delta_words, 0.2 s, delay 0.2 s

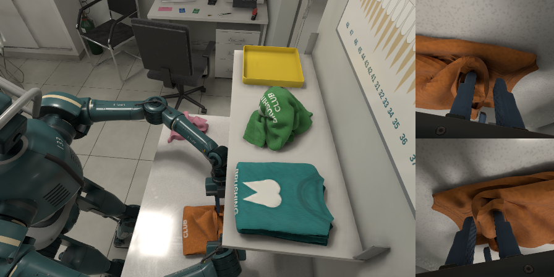R 58 857 244, 5 86 50, -100 8 -2, 24. L 55 859 358, 8 87 -48, 100 -8 1, 24. Base. Camera 1813, 0 78 62, 100 0 0

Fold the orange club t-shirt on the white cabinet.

R right 8 up 6 tipright 4 L right 9 up 7 near 1 tipright 4
